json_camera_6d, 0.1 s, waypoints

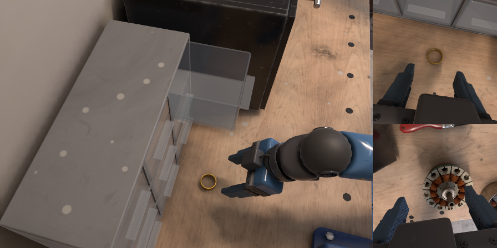R 389 -557 973, 3 50 87, 26 -84 48, 94. L 99 109 691, -53 29 80, 25 -84 48, 66. Camera 737, -3 -50 -87
{"right": {"position": [0.389, -0.557, 0.973], "rotation": [-0.965, -0.212, 0.152, 0.259, -0.839, 0.478], "gripper": 0.094}, "left": {"position": [0.099, 0.109, 0.691], "rotation": [-0.808, -0.455, -0.374, 0.253, -0.841, 0.477], "gripper": 0.066}}

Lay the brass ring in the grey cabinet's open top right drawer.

{"right": {"position": [0.388, -0.557, 0.972], "rotation": [-0.965, -0.211, 0.152, 0.259, -0.839, 0.478], "gripper": 0.094}, "left": {"position": [0.059, 0.118, 0.728], "rotation": [-0.805, -0.462, -0.373, 0.260, -0.839, 0.479], "gripper": 0.066}}
